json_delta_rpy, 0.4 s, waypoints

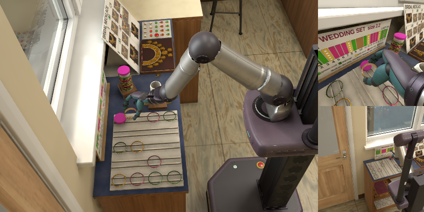R 628 -130 99, 51 27 -82, 56 -83 8, 54, tips 15 10 124, 23 77 125, 6 81 126, -10 41 60, -22 40 54. Base. Camera 451 798 1297, 3 -62 -78, -100 3 -6

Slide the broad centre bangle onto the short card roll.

{"arm": {"position": {"x": -72.0, "y": -74.7, "z": 57.0}, "rotation": {"roll": 0.2, "pitch": 0.0, "yaw": -14.3}, "grip": 0.40, "thumb": {"thumb_x": 0.0, "thumb_y": 3.0, "thumb_z": -0.2}, "index": {"index_x": 0.0, "index_y": 0.8, "index_z": 0.0}, "middle": {"middle_x": 0.0, "middle_y": -3.9, "middle_z": -0.9}, "ring": {"ring_x": 0.0, "ring_y": 0.3, "ring_z": 0.2}, "little": {"little_x": 0.4, "little_y": 0.1, "little_z": 0.0}}}
